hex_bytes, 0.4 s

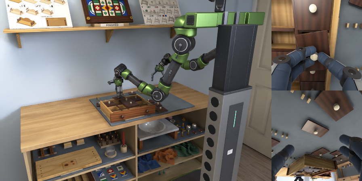R 202 585 2014, -19 87 -46, 92 -1 -39, 83, tips 0 -51 146, 12 49 147, -12 50 146. L -144 601 1648, -1 100 1, -39 -1 92, 2, tips 0 9 146, 12 -10 147, -12 -10 147. Base. Camera 723, 0 32 95, 100 1 0

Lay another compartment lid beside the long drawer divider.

8008008008008008005518008008008008008008008008009AC3AA8107EB7FC940FFF800800800800800800800800800800800800
